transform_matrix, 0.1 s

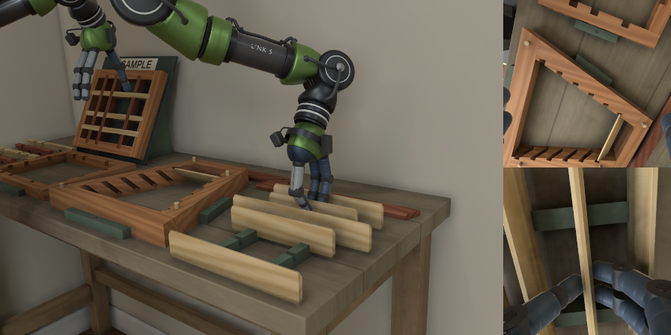R 340 -582 48, 4 -1 -100, 97 -23 4, 4, tips 0 -10 145, 12 11 146, -12 11 146. L 394 -70 246, 0 0 -100, 100 3 0, 126, tips 0 75 145, 12 -74 147, -12 -74 147. Base. Camera -451 -883 356, 85 45 -27, 45 -89 -5
right matrix: 0.225 0.974 0.038 0.340 0.974 -0.225 -0.006 -0.582 0.003 0.038 -0.999 0.048; gripper: 0.004; thumb: 0.000 -0.010 0.145; index: 0.012 0.011 0.146; middle: -0.012 0.011 0.146
left matrix: -0.032 0.999 0.004 0.394 0.999 0.032 0.002 -0.070 0.002 0.004 -1.000 0.246; gripper: 0.126; thumb: 0.000 0.075 0.145; index: 0.012 -0.074 0.147; middle: -0.012 -0.074 0.147
base: 0.000 0.000 0.000

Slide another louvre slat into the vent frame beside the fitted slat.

right matrix: 0.225 0.974 0.038 0.340 0.974 -0.225 -0.006 -0.582 0.003 0.038 -0.999 0.050; gripper: 0.000; thumb: 0.000 0.004 0.137; index: 0.012 0.000 0.141; middle: -0.012 0.000 0.141
